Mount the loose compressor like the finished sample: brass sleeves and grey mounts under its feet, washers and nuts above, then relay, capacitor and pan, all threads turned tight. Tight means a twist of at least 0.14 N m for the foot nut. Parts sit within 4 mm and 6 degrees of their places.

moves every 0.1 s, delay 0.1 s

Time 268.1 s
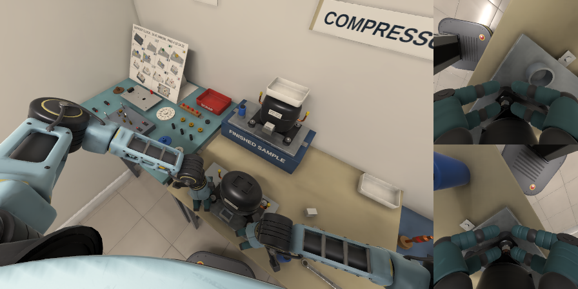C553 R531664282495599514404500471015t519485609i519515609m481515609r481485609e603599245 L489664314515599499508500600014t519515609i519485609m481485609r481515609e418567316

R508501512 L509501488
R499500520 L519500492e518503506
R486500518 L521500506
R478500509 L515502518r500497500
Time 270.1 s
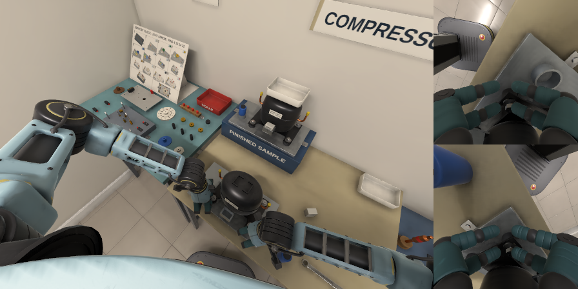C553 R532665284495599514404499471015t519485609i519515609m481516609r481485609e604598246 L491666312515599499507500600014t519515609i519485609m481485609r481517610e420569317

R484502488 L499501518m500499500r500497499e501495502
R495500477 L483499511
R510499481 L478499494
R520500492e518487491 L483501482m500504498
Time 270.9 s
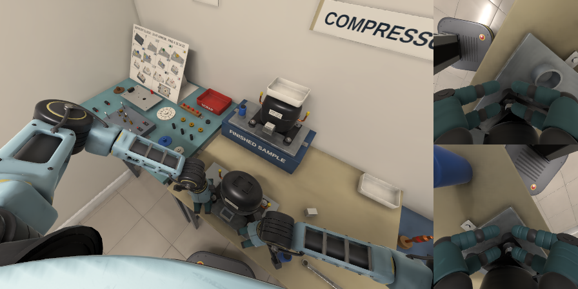C553 R532665284495599514404500471015t519485609i519515609m481517609r481485609e604598246 L491666312515599499507500600014t519515609i519485609m481485609r481517609e420568317

R485501489 L498501518
R495499477 L482499511
R510499481 L478499494
R519500492 L483501482e488499496
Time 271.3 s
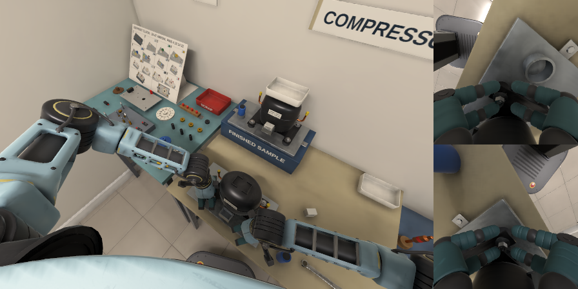C553 R527665284495599514404500471015t519485609i519515609m481515609r481483610e599600247 L492665316515599498508500600014t519515609i519485609m481482610r481515609e420568317

R515500512 L501502480m500504500e504503501
R505500522 L517501488m500501500
R490500517 L521500504
R481501506 L515500516
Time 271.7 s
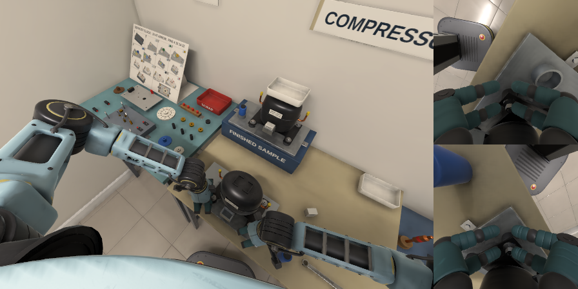C553 R532665284495599514404500471015t519485609i519515609m481517609r481485609e604598246 L491665312515599499507500600014t519515609i519485609m481485609r481517610e420568317

R484502488 L498500518
R494500477e500501494 L482499511
R510499481e513492490 L478499494
R519500492 L483501482
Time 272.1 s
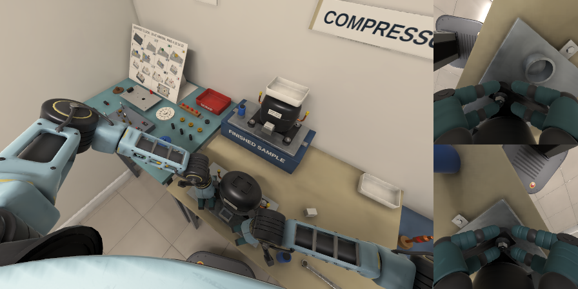C553 R527665284495599514404500471015t519485609i519515609m481515609r481483610e599600247 L492665315515599498508500600014t519515609i519485609m481482610r481515610e420568317

R515500511 L501502480m500503500
R505500522 L518501488
R490500517 L521500505e519502506
R481501506 L516500516r500497499e515498506
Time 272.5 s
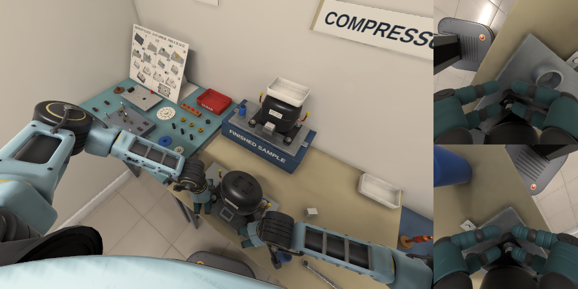C553 R532665284495599514404500471015t519485609i519515609m481517609r481485609e604598247 L491666312515599499507500600014t519515609i519485609m481485609r481518610e420569317

R485501489 L498501518e501495502
R495500477 L482499511
R510499481 L478499494
R519501492 L483501482
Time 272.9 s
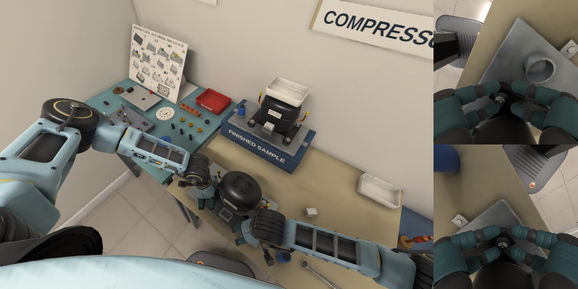C553 R527665284495599515404500471015t519485609i519515609m481515609r481483610e599600248 L492665315515599498508500600014t519515609i519485609m481482611r481515609e420568317

R515500511 L501502481m500504498
R505500522 L517501488
R490500517 L521500504
R481501506 L516500516m500499500
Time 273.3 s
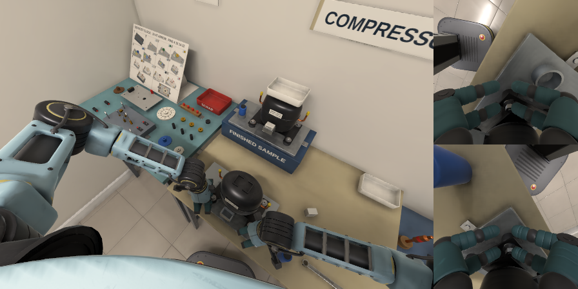C553 R532665284495599514404499471015t519485609i519515609m481517610r481485609e604598246 L491666312515599499507500600014t519515609i519485609m481485609r481517610e420569317

R485501489e489508504 L499500518m500500501e501495502
R494500477e500501495 L483499511e488492498
R510499481 L478499494
R519500491 L482501482m500504498
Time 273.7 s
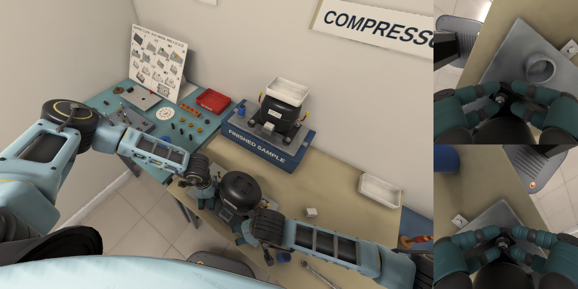C553 R527666285495599514404500471015t519485609i519515609m481515609r481484610e599600248 L493666315515599498508501600014t519515609i519485609m481483610r481515609e420568317

R515500511 L501501481m500505498
R505500522 L517501488m500502499
R490500517 L521500505
R481501506 L516500516
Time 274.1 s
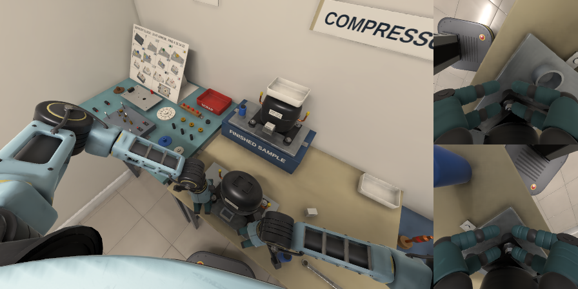C553 R532666283495599514404499471015t519485609i519515609m481516609r481485609e604598247 L490666312515599499507500600014t519515609i519485609m481485609r481516610e420569317

R485501488 L499501518m500499500e501495502
R494500477 L483499512
R504499483 L482499500
R508500493 L488501493m500504498
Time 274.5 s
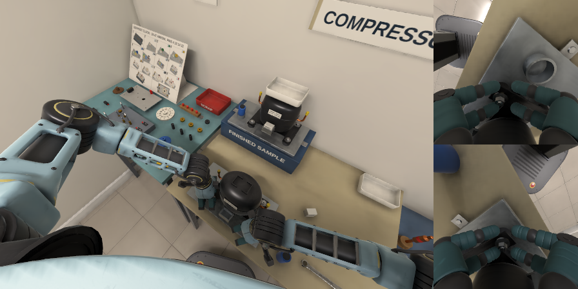C553 R527666284495599515404500471015t519485609i519515609m481515609r481483610e599600248 L492666315515599498508500600014t519515609i519485609m481481611r481515609e420569317

R506500503 L496501492m500506498
Lm500505498
Lm500502500
R502500499 Lm500500501
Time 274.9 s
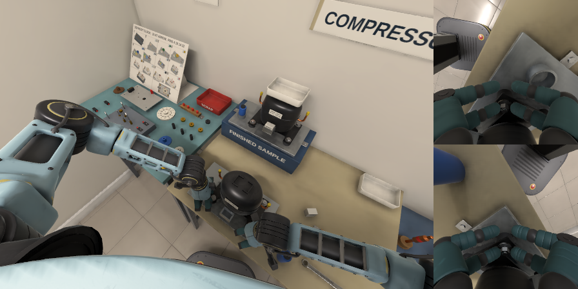C553 R530666283495599514404500471015t519485609i519515609m481515609r481485609e602599247 L490666314515599499508500600014t519515609i519485609m481485609r481515609e419568317

Lm500499500
hold
hold
hold
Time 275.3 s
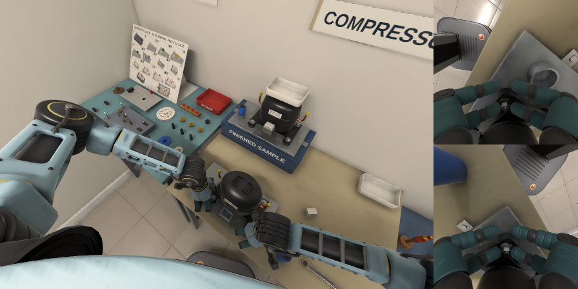C553 R530666283495599514404500471015t519485609i519515609m481515609r481485609e602599246 L490666314515599499508500600014t519515609i519485609m481485609r481515609e419568317

R501499497 L497500500
R502499495 L495500498
R507499495 L494500493
R510499499 L496499488
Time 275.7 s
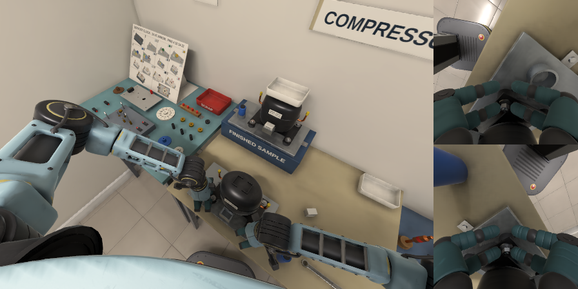C553 R531666282495599514404500471015t519485609i519515609m481515609r481485609e602599246 L489666314515599499508500600014t519515609i519485609m481485609r481515609e418568316

R507499510 L508500488
R499499519e495499513 L519500493
R487500517e487505517 L521500506
R480501507 L516501517
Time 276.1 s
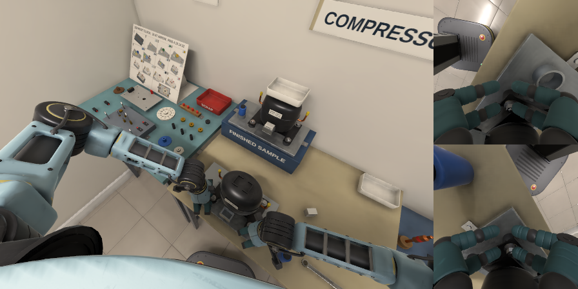C553 R533666283495599514404499471015t519485609i519515609m481517610r481485609e604598246 L489666312514599499507500600014t519515609i519485609m481485609r481517610e419569316

R484502489 L499501519r500496499
R494500477 L483499511r500499500
R510499481 L478499494m500501500e484494496
R519500493 L483501482
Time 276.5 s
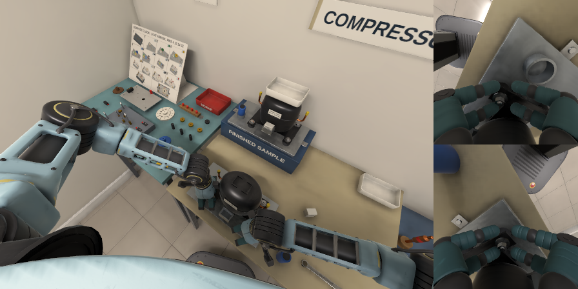C553 R527666284495599514404500471015t519485609i519515609m481515609r481483610e599600248 L492666315515599498508501600014t519515609i519485609m481481610r481515609e420569316

R515500511 L501501481m500505499
R505500522 L518500488m500502499
R490500517 L521500504
R481500506 L515500516
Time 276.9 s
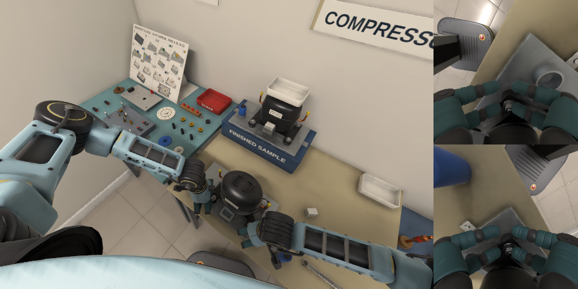C553 R532665284495599514404500471015t519485609i519515609m481517610r481485609e604598247 L491666312515599499507500600014t519515609i519485609m481485609r481517610e420569317

R485501489 L498501518
R495500477 L482499511
R510499481e512492490 L478499495e484494495
R519501492 L483501482
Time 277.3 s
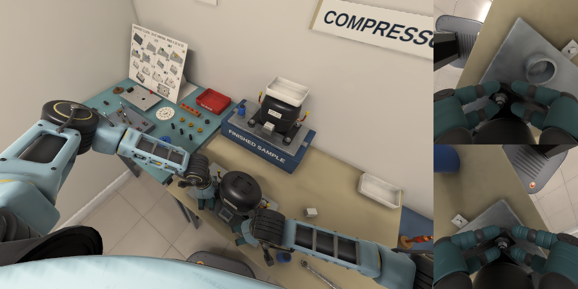C553 R527666285495599514404500471015t519485609i519515609m481515609r481484609e599600248 L493666315515599498508501600014t519515609i519485609m481483609r481515609e420569317

R515500512 L501502481m500503500
R505500522 L518501488
R490500517 L521500504
R481500506 L515500516
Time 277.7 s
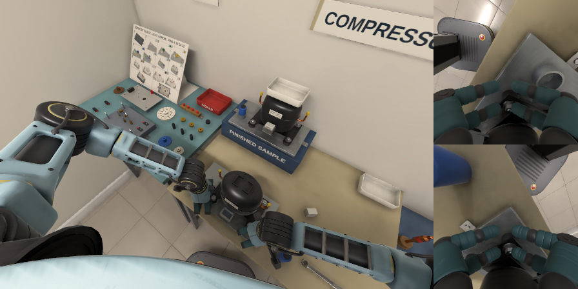C553 R532666284495599514404499471015t519485609i519515609m481517609r481485609e604597247 L491666312515599499507500600014t519515609i519485609m481485609r481517610e420569316

R484501488 L498500518
R494500477 L482499511m500499500
R510499481 L478499495m500502499e484494496
R520501492 L484500482m500506497
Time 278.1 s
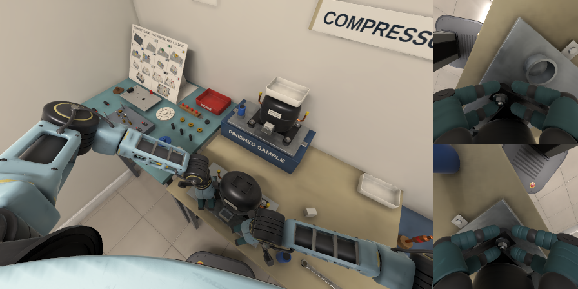C553 R527666284495599514404500471015t519485609i519515609m481515609r481483610e599600248 L492666315515599498508500600014t519515609i519485609m481480612r481515609e420569317

R516500511 L502500481m500507497
R505500522 L518500488m500502499
R489500517e488504516 L521500504
R481501506 L515500516
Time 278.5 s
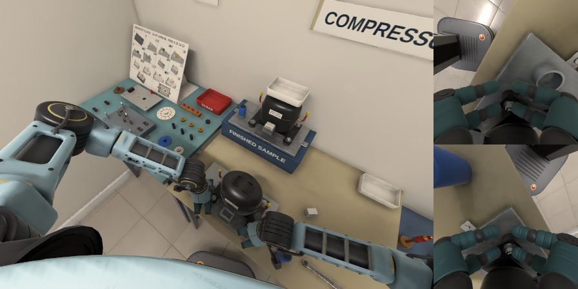C553 R532666284495599514404499471015t519485609i519515609m481517610r481485609e604598247 L491666312515599499507500600014t519515609i519485609m481486609r481517610e420569317

R485501489 L497501518
R495499477 L482499512r500499500
R510499481 L478499495
R519500492 L483500482m500506497
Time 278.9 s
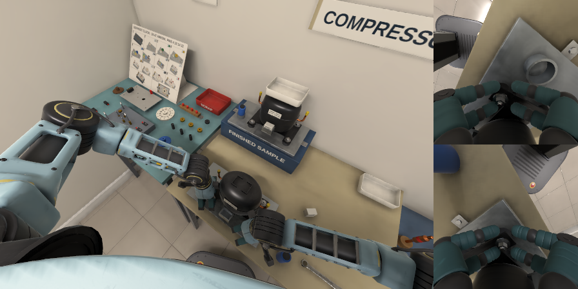C553 R527666285495599514404500471015t519485609i519515609m481515609r481484610e600600248 L493666315515599498508501600014t519515609i519485609m481481611r481515609e420569317

R515500511 L501500480m500507497e503501501
R505500522 L517500487m500502499
R490500517 L521500505
R481501507 L516500516
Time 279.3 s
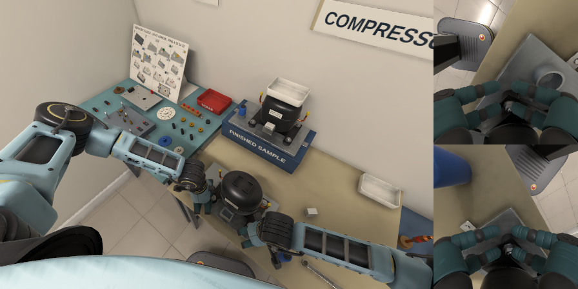C553 R532666284495599514404499471015t519485609i519515609m481517610r481485609e604597247 L491666312515599499507500600014t519515609i519485609m481486609r481517610e420569317

R484502488 L498501518
R494500477e500502495 L483499511
R510499481 L478499495
R519500492 L483500483m500506497
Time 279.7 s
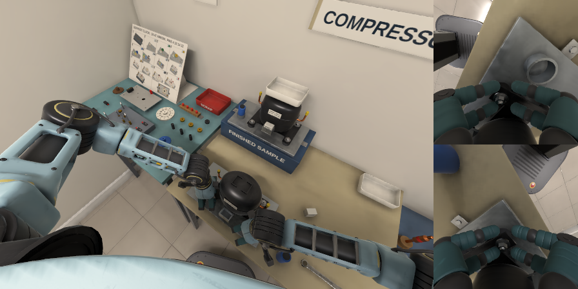C553 R527666284495599514404500471015t519485609i519515609m481515609r481482610e599600248 L492666315515599498508501600014t519515609i519485609m481479612r481515609e420569317

R515500511 L501500481m500507497
R505499522 L517500488m500503499
R490500517 L521500504m500501500e519503506
R481501507 L515501516m500499500e515498506
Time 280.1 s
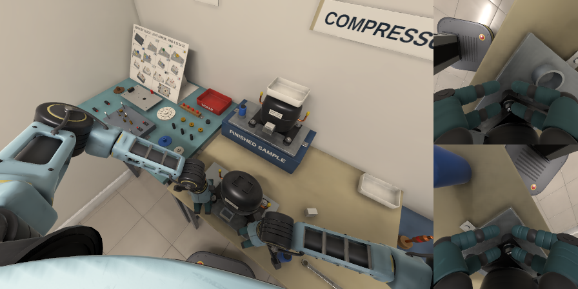C553 R532666284495599514404499471015t519485609i519515609m481516609r481485609e604597247 L491666312515599499507499600014t519515609i519485609m481486609r481516609e420570316

R485502489 L498502518
R494500478 L482500512
R510499481 L478499495
R519500492 L484500482m500507497
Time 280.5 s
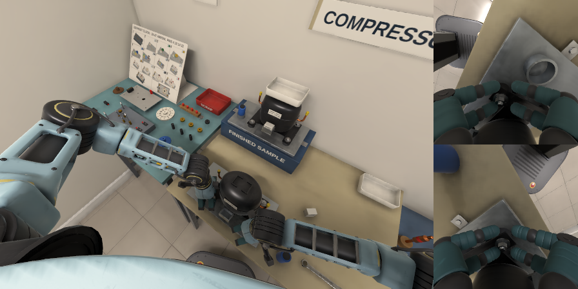C553 R527666284495599514404500471015t519485609i519515609m481515609r481483610e599600249 L492666315515599498508501600014t519515609i519485609m481479611r481515609e420569317

R515500510 L501500480m500507497
R505500521 L517500488m500503499
R490500517e488504516 L521499504m500501500
R481500507 L515501516m500499500
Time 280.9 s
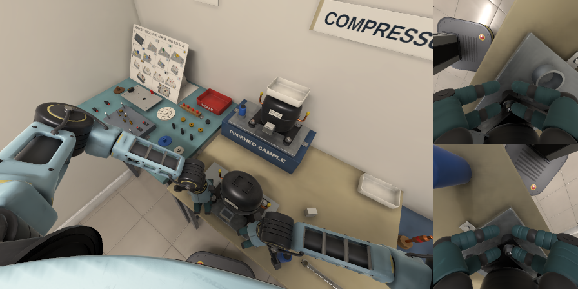C553 R532666284495599514404499471015t519485609i519515609m481517610r481485609e604598247 L491666312515599499507499600014t519515609i519485609m481486609r481516609e419570316

R485501489 L498502518e501495502
R495499478 L484500513
R510499481 L482499501m500503499
R519501492 L489500493m500507497
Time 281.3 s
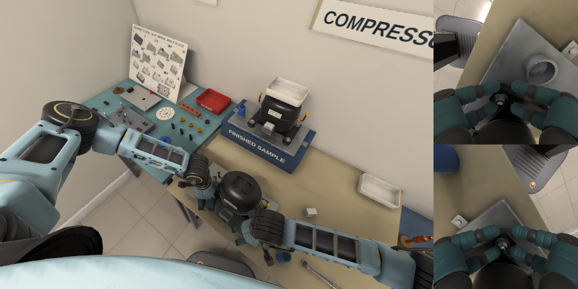C553 R527666285495599514404500471015t519485609i519515609m481515609r481484610e600599249 L493666315515599498508500600014t519515609i519485609m481480611r481515609e420569317

R515501511 L496500492m500508497
R505500522 Lm500506497
R489500517 Lm500502499
R480500507 Lm500499500
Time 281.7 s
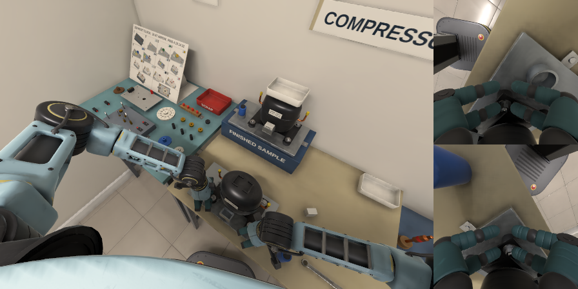C553 R532666283495599514404499471015t519485609i519515609m481516609r481485609e604597248 L490667315515599499508500600014t519515609i519485609m481485609r481515609e419569317

R484502490
R493500478
R504499482e507497493 Lm500499501
R509500491e509494496
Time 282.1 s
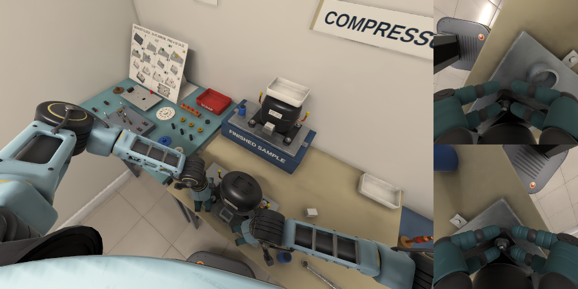C553 R528666285496599514404500471015t519485609i519515609m481515609r481484610e600600248 L490667314515599499508500600014t519515609i519485609m481485609r481515609e419569316

R508500499r500504498e506494500
R505500503
Rr500501500
hold
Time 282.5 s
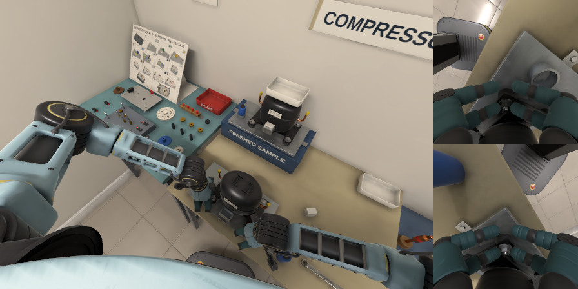C553 R530666283495599514404500471015t519485609i519515609m481515609r481485609e602598248 L490666314515599499508500600014t519515609i519485609m481485609r481515609e419569317

hold
hold
hold
hold
R501500497
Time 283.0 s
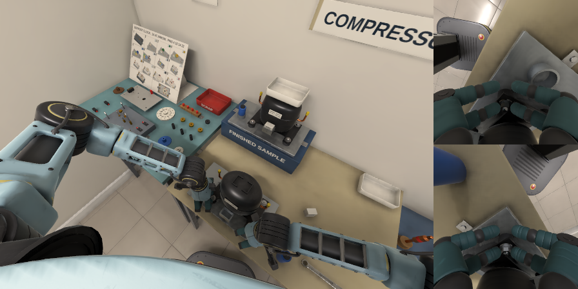C553 R530666283495599514404500471015t519485609i519515609m481515609r481485609e602598248 L490667314515599499508500600014t519515609i519485609m481485609r481515609e419569316

R502499496
R507499496
R511499500
R507500510
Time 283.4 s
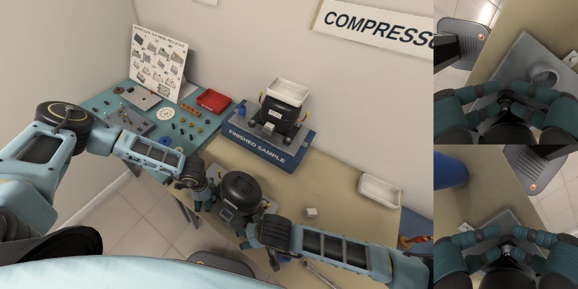C553 R531666282495599514404500471015t519485609i519515609m481515609r481485609e603598247 L490667314515599499508500600014t519515609i519485609m481485609r481515609e419569316

R499500519
R486500517
R479501508
R483502491m500497500
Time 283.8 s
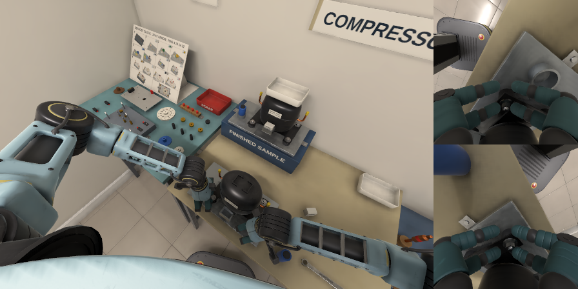C553 R531666287495599514404500471015t519485609i519515609m481516609r481485609e603597249 L490667314515599499508500600014t519515609i519485609m481485609r481515609e419569317

R494500478m500499500
R510499480
R521500490m500501500r500502499 Lm500501499
R517500508r500503499e511490501
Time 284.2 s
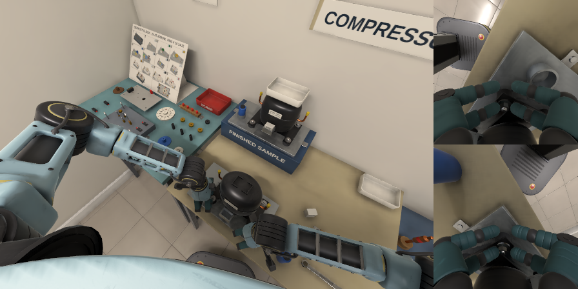C553 R528666282495599514404500471015t519485609i519515609m481514609r481483610e601599247 L490667314515599499508500600014t519515609i519485609m481484610r481515609e419569316

R505500521e500495512
R488500517
R479500508
R483501490m500497501
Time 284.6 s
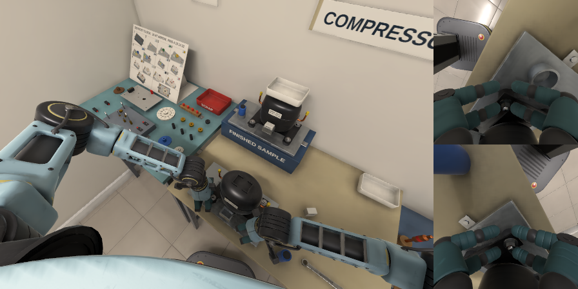C553 R530666287495599514404500471015t519485609i519515609m481516608r481485609e603597250 L490666314515599499508500600014t519515609i519485609m481485609r481515609e419569317

R495500478m500499501
R511499481
R521501490
R517501509
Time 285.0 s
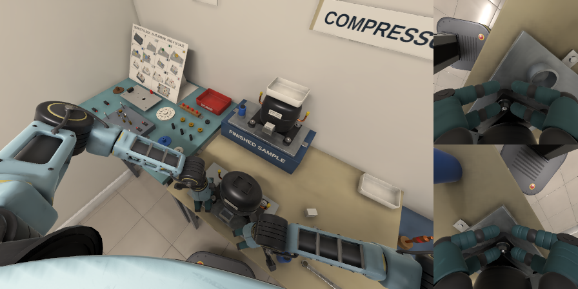C553 R528666282495599514404500471015t519485609i519515609m481515609r481484609e601599248 L490666314515599499508500600014t519515609i519485609m481485609r481515609e419569316

R505500521
R488500517
R479501507m500497498
R484501490m500497499r500499500e489508505
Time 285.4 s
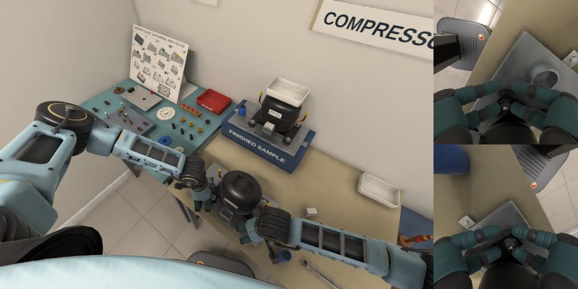C553 R530666287495599514404500471015t519485609i519515609m481516609r481485609e603597249 L490666314515599499508500600014t519515609i519485609m481485609r481515609e419569317

R495499478m500499500e501502495
R511499480e512493490
R521500491r500503499
R517500509
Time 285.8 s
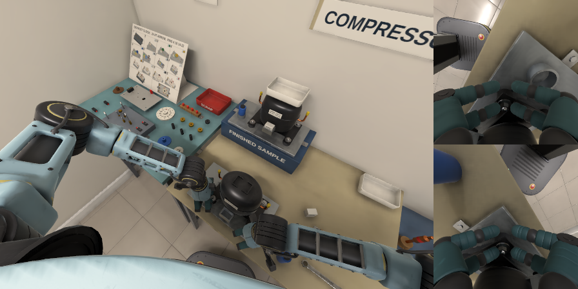C553 R529666282495599514404500471015t519485609i519515609m481515609r481483609e601599248 L490666314515599499508500600014t519515609i519485609m481485609r481515609e419569316

R505500521
R488500517
R479500508
R483501490m500497500
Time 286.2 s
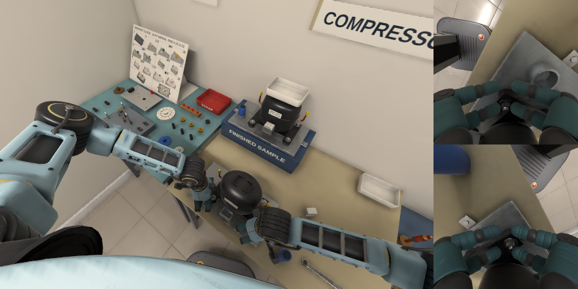C553 R530666287495599514404500471015t519485609i519515609m481516609r481485609e603597250 L490666314515599499508500600014t519515609i519485609m481485609r481515609e419569317

R495500478m500499500
R511499481
R521501491r500501500
R517501509r500501501
